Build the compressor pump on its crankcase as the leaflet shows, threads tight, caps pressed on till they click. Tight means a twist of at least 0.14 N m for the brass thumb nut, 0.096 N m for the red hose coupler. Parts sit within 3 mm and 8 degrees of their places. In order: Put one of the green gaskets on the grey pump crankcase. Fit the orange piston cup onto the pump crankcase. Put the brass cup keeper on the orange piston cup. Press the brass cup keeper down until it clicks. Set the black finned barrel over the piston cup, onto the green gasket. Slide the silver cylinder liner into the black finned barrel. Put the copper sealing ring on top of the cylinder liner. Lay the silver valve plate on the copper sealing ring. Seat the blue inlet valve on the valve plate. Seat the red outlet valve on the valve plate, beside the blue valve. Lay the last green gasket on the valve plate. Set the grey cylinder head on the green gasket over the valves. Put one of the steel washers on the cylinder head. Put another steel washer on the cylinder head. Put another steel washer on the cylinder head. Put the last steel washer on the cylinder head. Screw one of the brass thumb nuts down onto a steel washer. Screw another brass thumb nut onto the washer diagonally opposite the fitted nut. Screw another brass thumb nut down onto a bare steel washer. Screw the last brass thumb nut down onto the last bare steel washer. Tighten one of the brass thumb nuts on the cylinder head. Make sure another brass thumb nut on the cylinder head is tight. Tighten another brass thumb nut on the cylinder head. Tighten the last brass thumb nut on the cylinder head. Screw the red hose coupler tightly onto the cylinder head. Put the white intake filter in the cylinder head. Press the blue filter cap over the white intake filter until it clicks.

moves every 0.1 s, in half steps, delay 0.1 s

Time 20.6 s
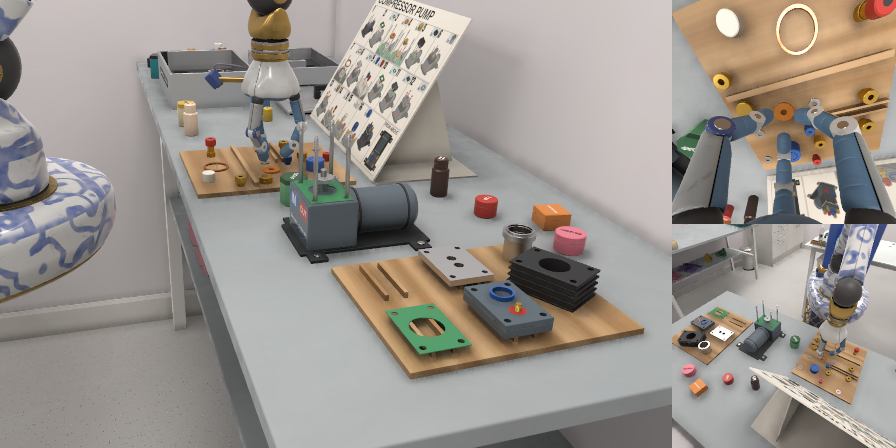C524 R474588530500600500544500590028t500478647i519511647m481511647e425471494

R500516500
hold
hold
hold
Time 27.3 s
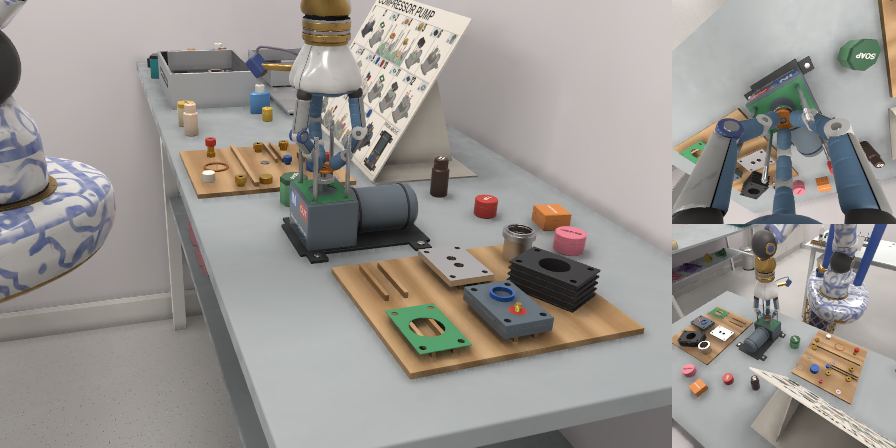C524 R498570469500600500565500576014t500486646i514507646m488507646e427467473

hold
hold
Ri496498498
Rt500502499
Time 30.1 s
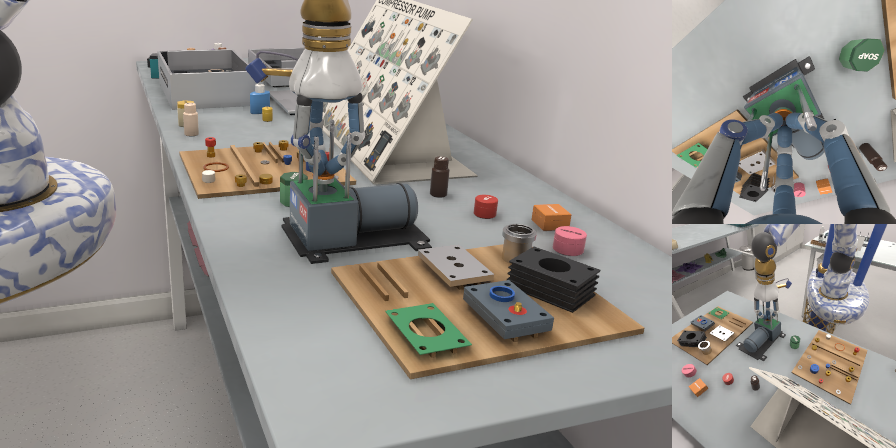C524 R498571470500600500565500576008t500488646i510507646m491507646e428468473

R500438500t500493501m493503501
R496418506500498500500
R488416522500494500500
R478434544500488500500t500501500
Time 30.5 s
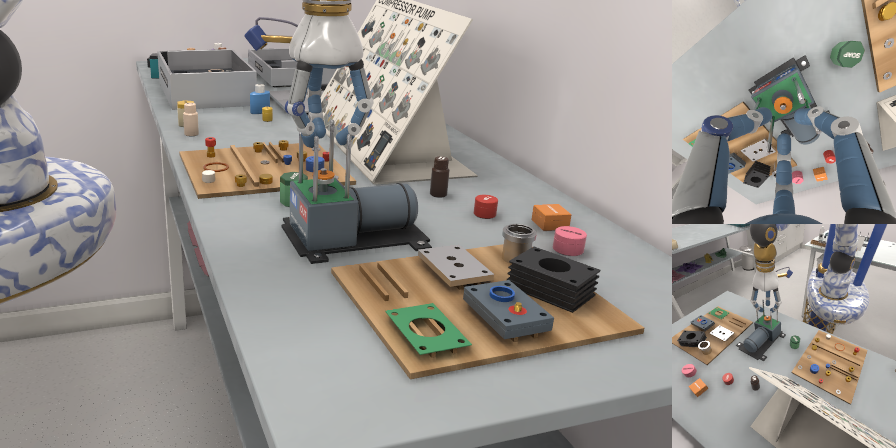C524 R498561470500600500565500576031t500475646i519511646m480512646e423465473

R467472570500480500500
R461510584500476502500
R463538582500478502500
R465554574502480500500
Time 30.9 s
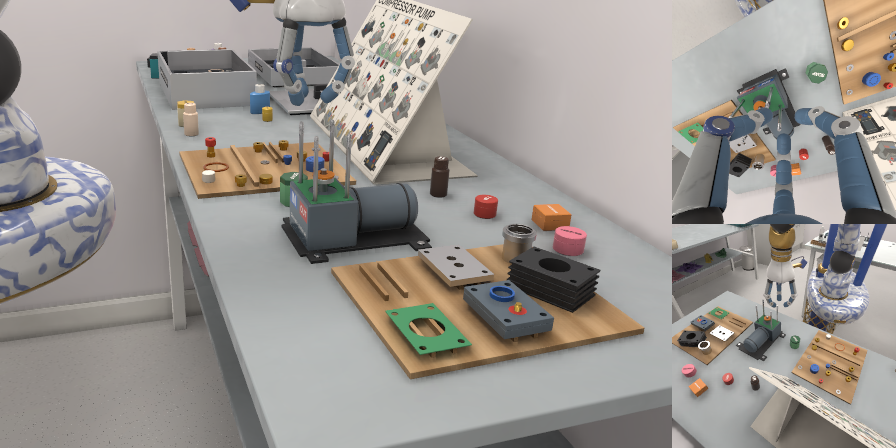C524 R491551484500600500553500585031t500476647i520512646m480512647e415462474

R465562570502480500500
R465564570500480500500
R467564570500480500500
R467564568502482502500
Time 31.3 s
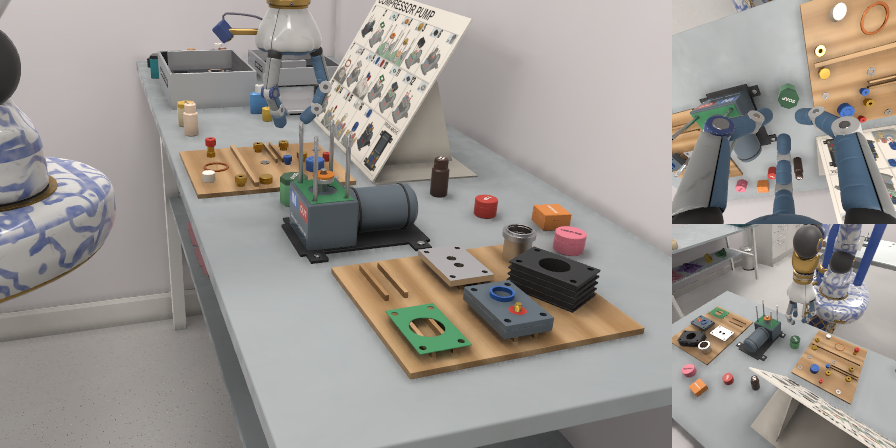C524 R483565500500600500539500592031t500476647i520512646m480512647e415463478

R470560562502484500500
R474550554502484500500
R480536540502488500500
R488524526500492500500
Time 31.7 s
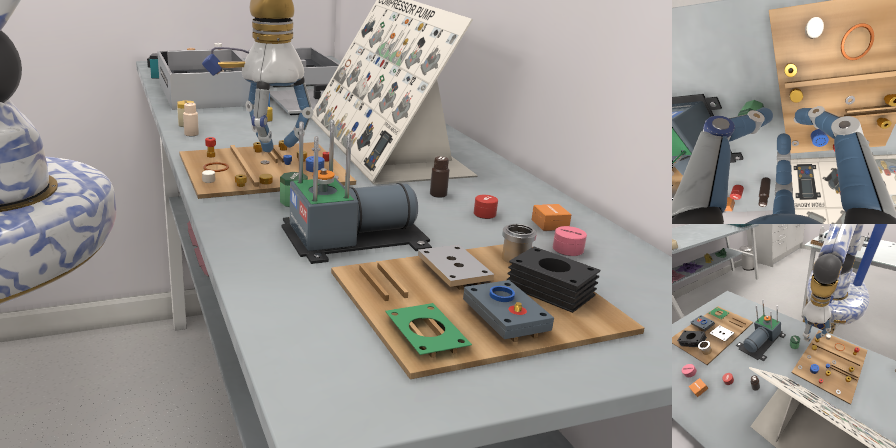C524 R477578513500600500527500596031t500476647i520512646m480512647e419465484

R494510512
R498502502
hold
hold
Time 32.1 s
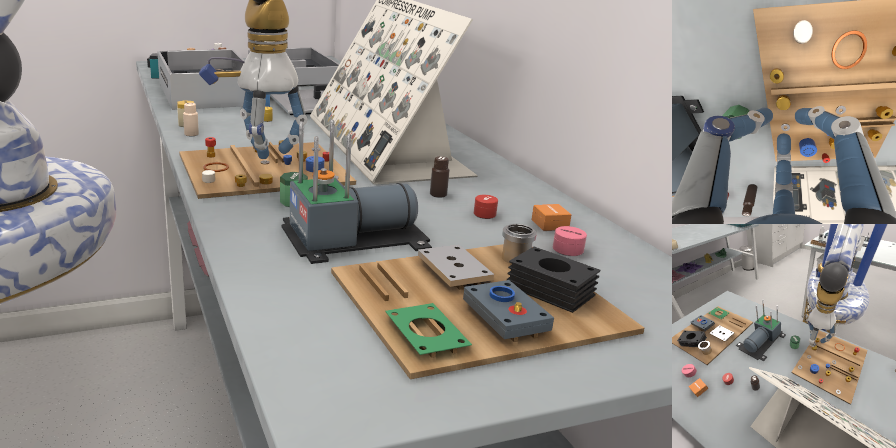C524 R475581517500600500523500597031t500476647i520512646m480512647e420466486

R500514500
R500530500
R500538500
R500540498
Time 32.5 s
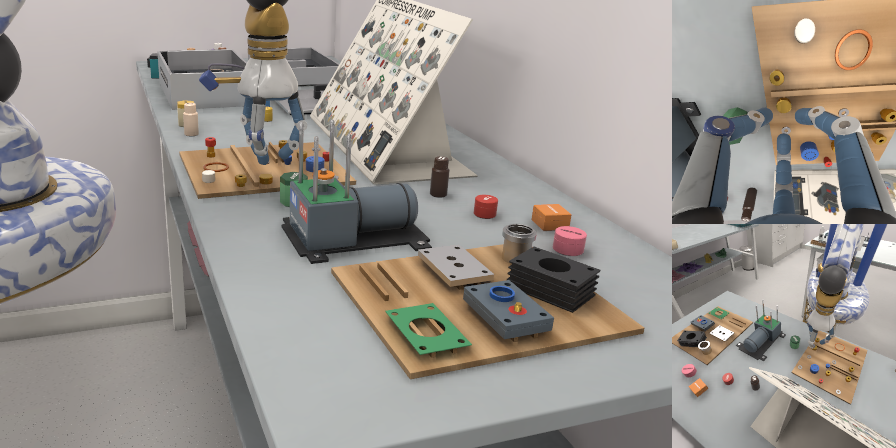C524 R475584517500600500523500597031t500476647i520512646m480512647e422467487

R500536498
R500530500
R500516500
hold
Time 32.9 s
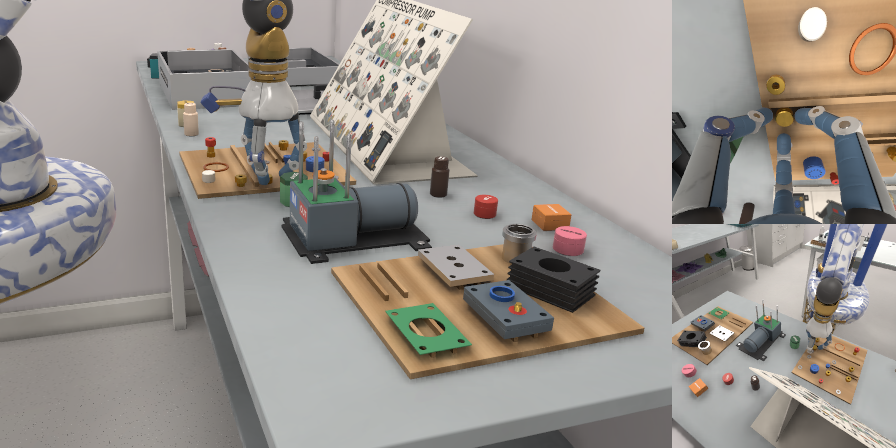C524 R475592517499600500523500597031t500476647i520512646m480512647e426470489

hold
Rt500505500i497498501m504497500
R500502500
Rt500505500i496498500m505497500
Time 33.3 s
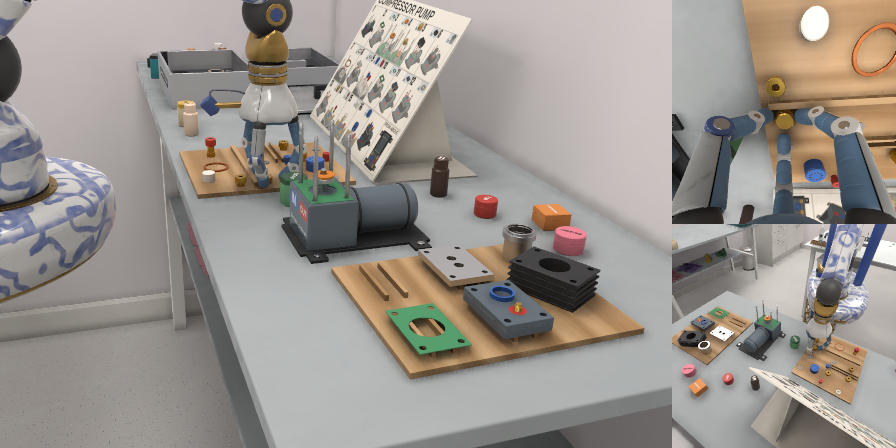C524 R475593517500600500523500597030t500477647i520512646m480512647e427470489

R500502502t500506500i495497500m505497500
Rt500506500i495497500m505498500
Ri499499500m505497500
Rt500501499m505497500
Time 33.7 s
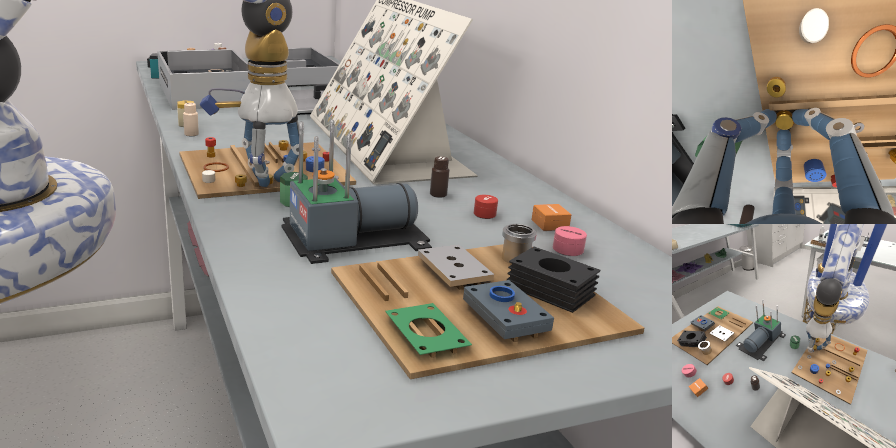C524 R474592516499600500523500597021t500481648i517510648m486508647e426470489

Rt500504498i497497498m501499499
Rt500507497i492495497m505497497
R502498500t500511496i488493495m508496495
R502488502t500513495i486492493m511494494
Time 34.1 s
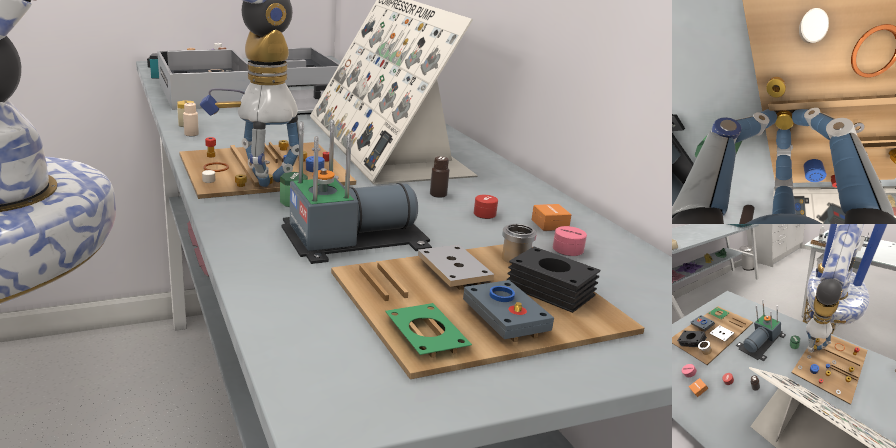C524 R474592516499600500523500597018t500482647i516510647m488507647e426470489

R500474502t500511495i487491493
R498464500
R504452490500504500500
R512436472500508500500
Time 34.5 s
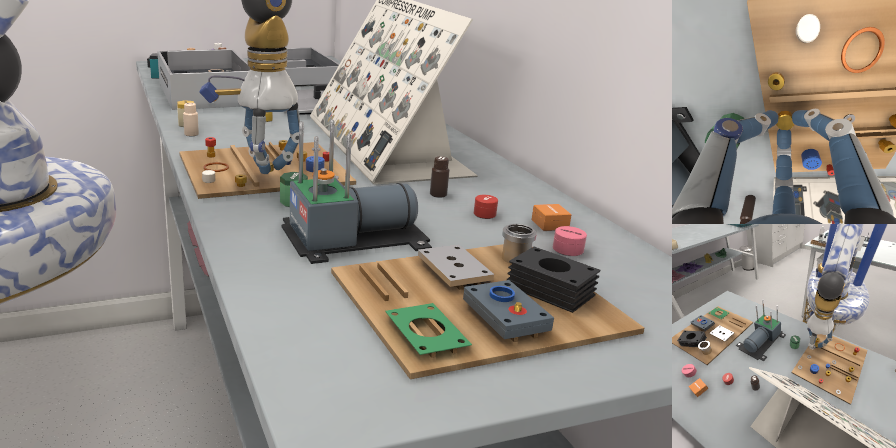C524 R475586516500600500524500597016t500484647i515511647m488507646e424468488

R520426456500514500500
R526424442500518500500
R530426436500520500500
R533426434500520500500
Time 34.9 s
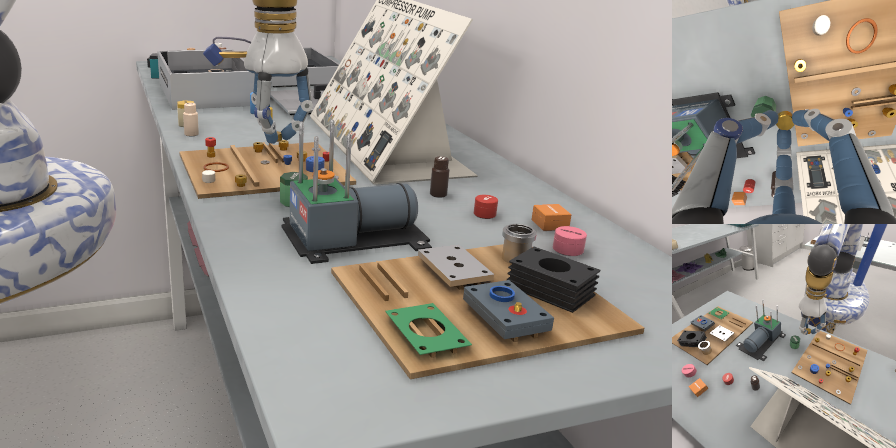C524 R480570506500600500535499594016t500484647i515511647m488507646e417464481

R533430432500520500500
R535438428500522500500
R539446422500524502500
R541456416498526502500
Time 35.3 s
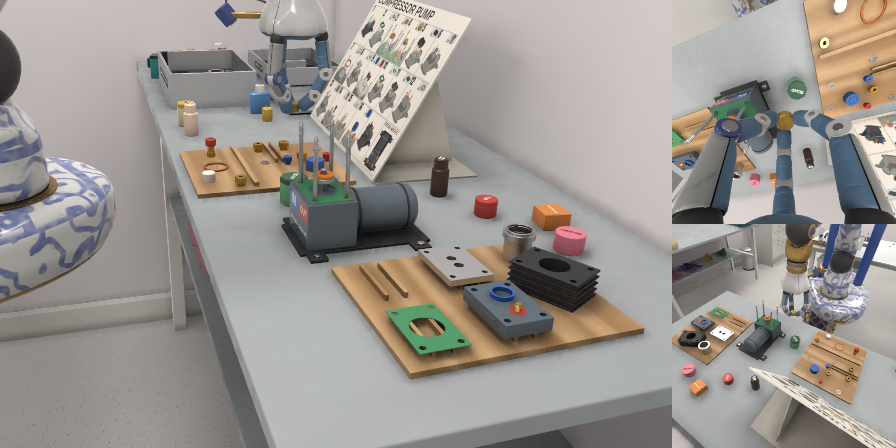C524 R488555491500600501550499587016t500484647i515511647m488507646e413462475

R543470414498528500500
R541484416500530500500t500510496i488489493m511495494
R533512432500524500500
R520552460
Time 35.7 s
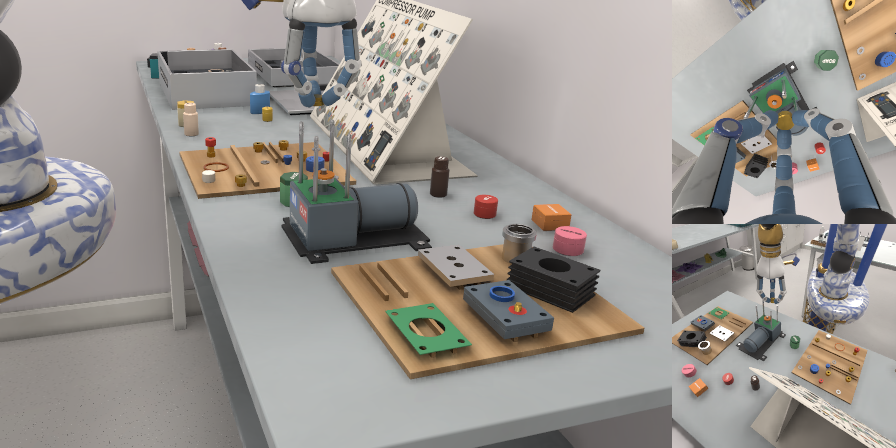C524 R497550472499600501567499574016t500484647i516510647m489507646e418463473

R510566484498502498500
R504554496
R500534500
R498514502
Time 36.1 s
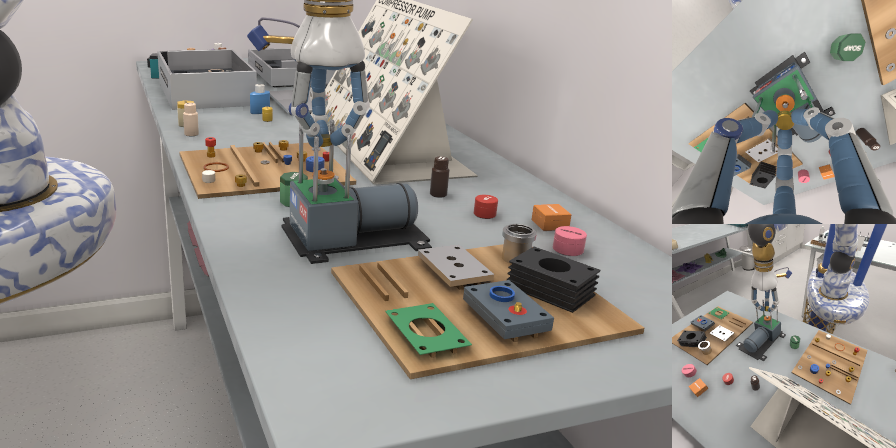C524 R499562469500600501569499572016t500483647i516509647m489507646e424466472

Ri486492493m509494495
hold
R500500500
R500502500
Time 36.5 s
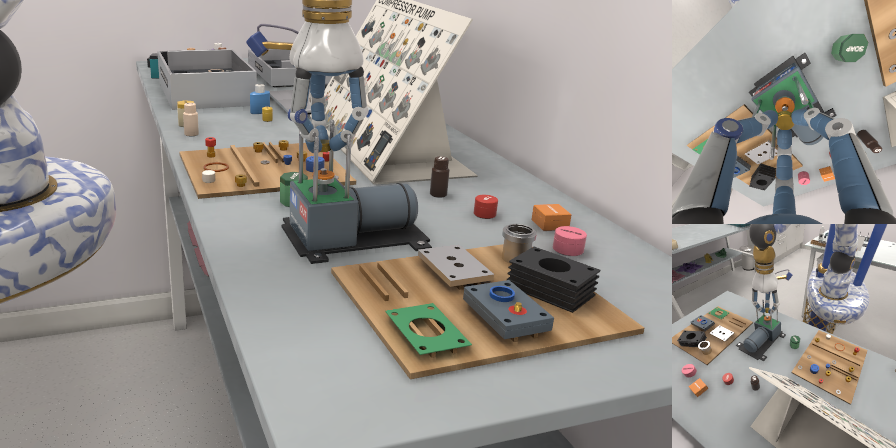C524 R499563469500600501569499572016t500483647i516510647m489507646e425466473

R502506500
R502510500
R502510500
R500510500
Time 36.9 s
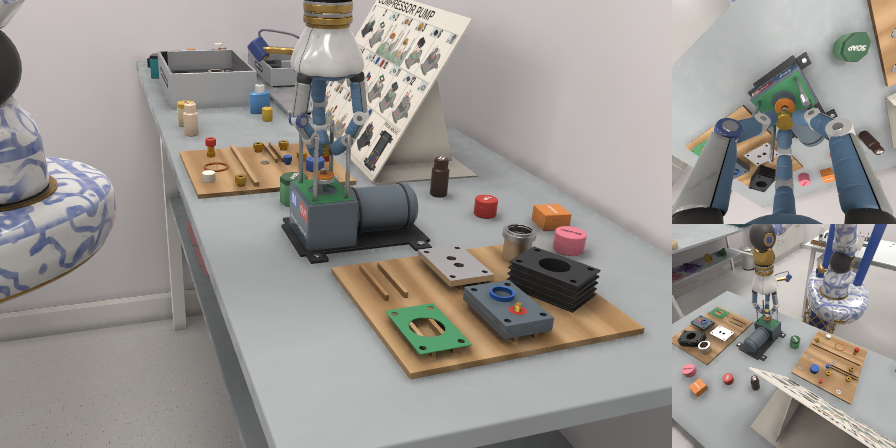C524 R499565469500600501569499572016t500483647i516510647m489507646e425466473

R500510500
R500512500
R500512500
R500510500
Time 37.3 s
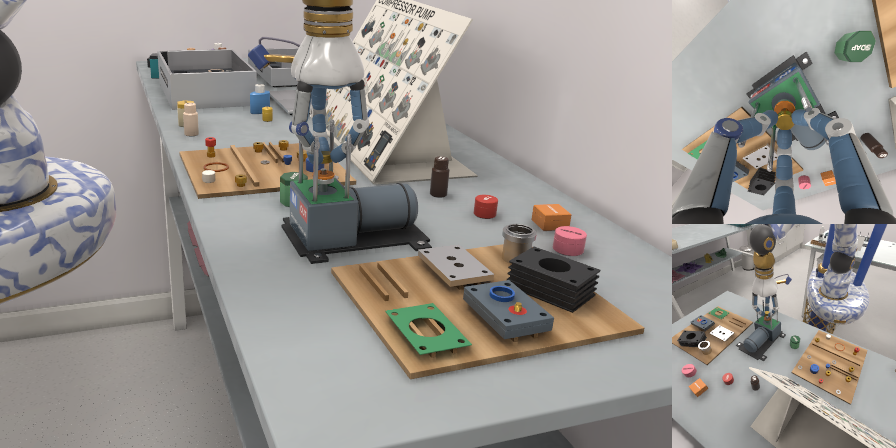C524 R499567469500600501569499572016t500483647i516510647m489507646e426467473

R500508500
R500508500
R500508500
R500508500
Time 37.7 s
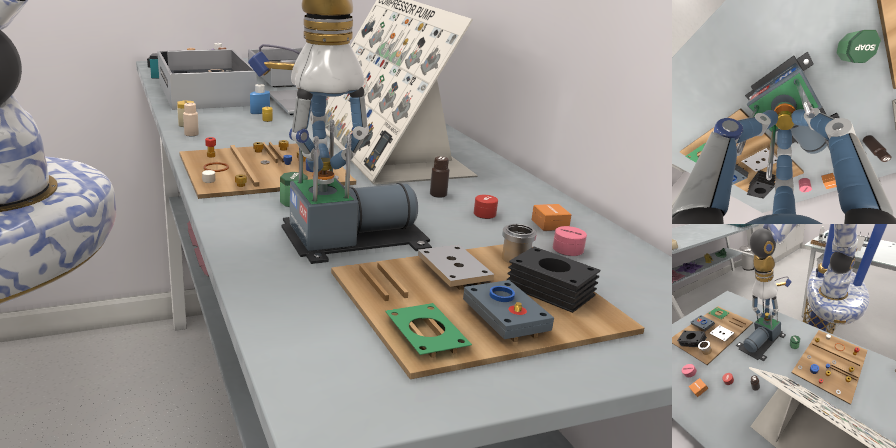C524 R499569469500600501569499572016t500483647i516510647m489507646e427468473

R502508500
R502508500
hold
R500500500
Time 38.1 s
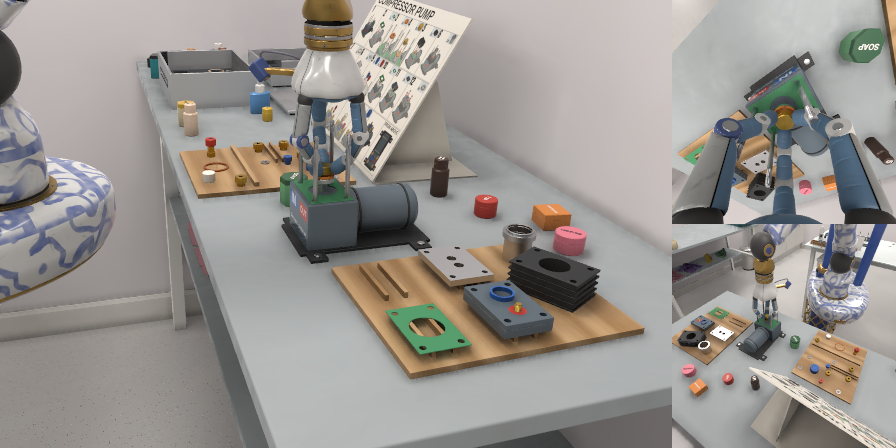C524 R499571469500600501569499572016t500483647i516510647m489507646e428468473

Rt501510495m508493495
hold
hold
hold
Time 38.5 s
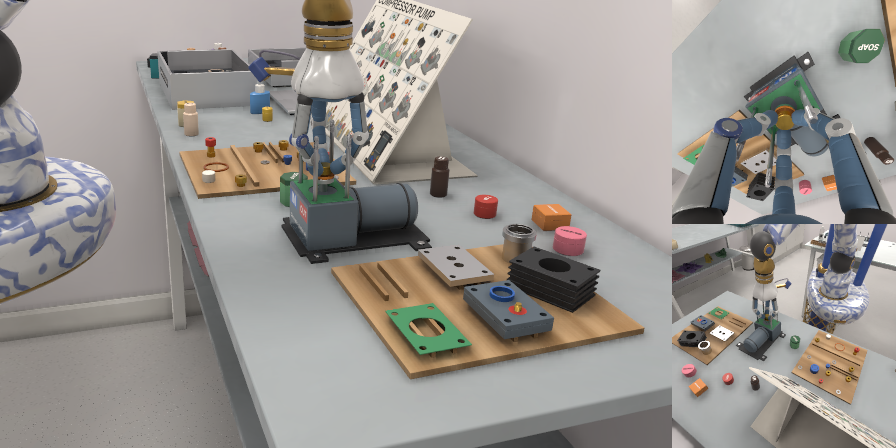C524 R499571469500600501569499572016t500483647i516510647m489506646e428468473

hold
Rt501509496i489492494m508496496
Rt500504499i495497498m503498499
Rt500499500i501500500m499500500
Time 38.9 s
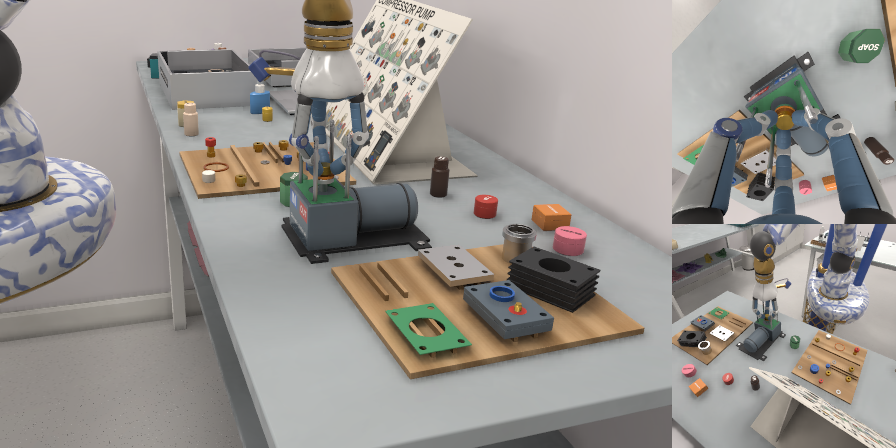C524 R499571469500600501569499572016t500483647i516510647m489506646e428468473

Rm499500500
R500500500t500498500i502501500m499501500
Rt500498500i502501500m498501500
Rt500496500i504502500m495503500
Rt500496499i503501499m494503499
Ri501500499m495503500
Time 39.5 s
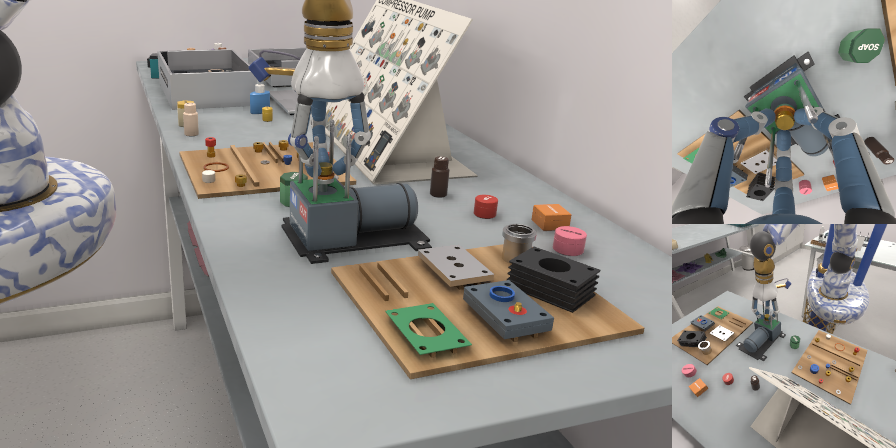C524 R499571469500600501569499572023t500480647i519512647m486508647e428468473

Rt500499499
hold
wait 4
R498492502
R496484502
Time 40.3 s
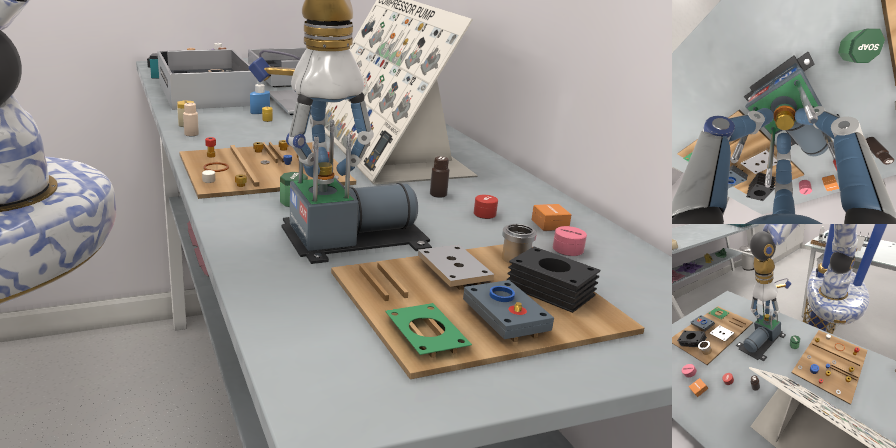C524 R499571469500600501569499572029t500477646i520512647m481511646e428468473

R496482502
R498484502
R498490502
hold
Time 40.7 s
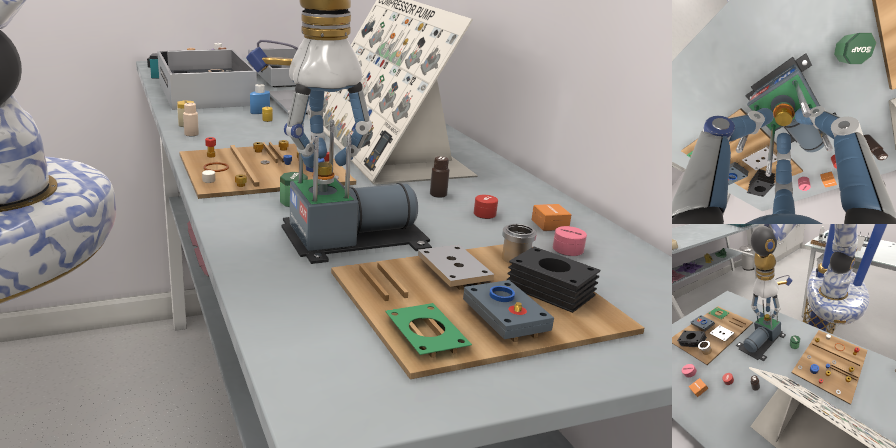C524 R499567469501600501569499572029t500477646i520512647m481511646e426467473

hold
Rt500501500i499499500m501500500
Rt500504500i496497500m504498500
hold
Rt500504500i496497500m504498500
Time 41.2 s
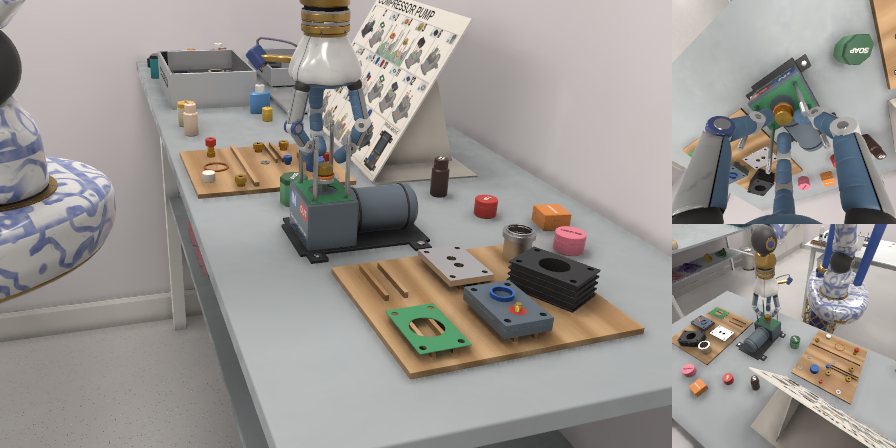C524 R498567469500600501569499572025t500479646i518511647m483510646e426467473

Rt500504500i495497500m504498500
Rt500504500m504498500
Rt500504500i495497500m504498500
Rt500504500i495497500m504497500
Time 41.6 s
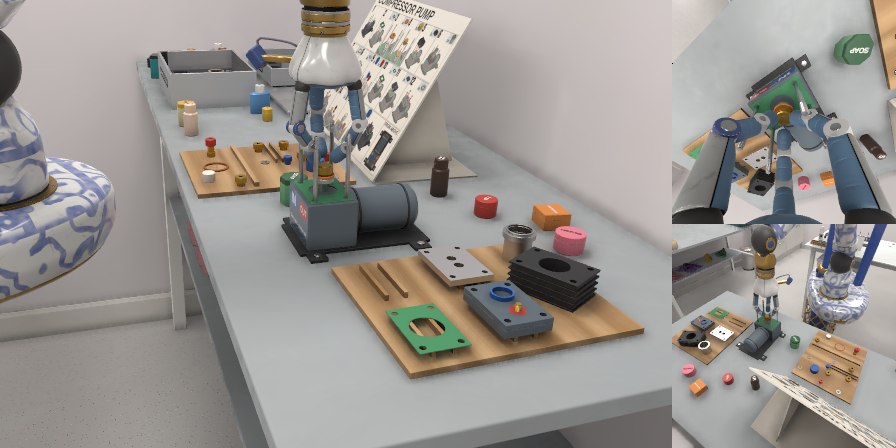C524 R498567469500600501569499572015t500484646i513508647m487508647e426467473

Rt500504500i495497500m504497500
Rt500504500i495497500m504497500
Rt500504500i495497500m505498500
Rt500504501i495497500m505498500
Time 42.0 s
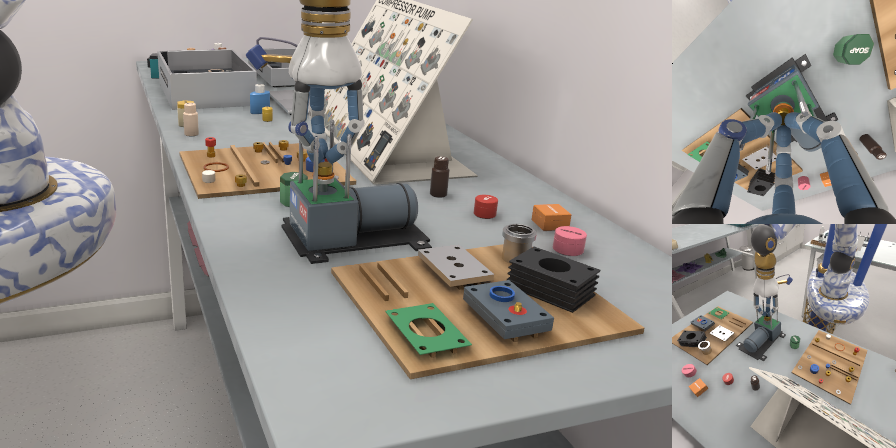C524 R498567469500600501569499572006t500488646i509505647m491505647e426467473

R500504500t500504500m505498499
R500508500t500505500m504498499
R500512500t500504498i494497496m505497497
R500514498t500505498i492496496m507496497
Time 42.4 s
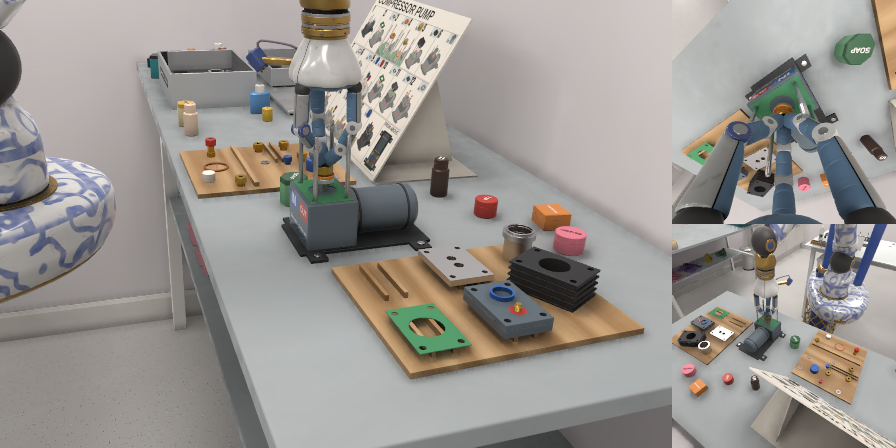C524 R498568470500600501569499572000t500492648i506503648m493504648e426467473

R500518498t500505497i492496496m508496496
R500520498t500507497i490495495m510495495
R500520498
R500522498
R502524498i490495495
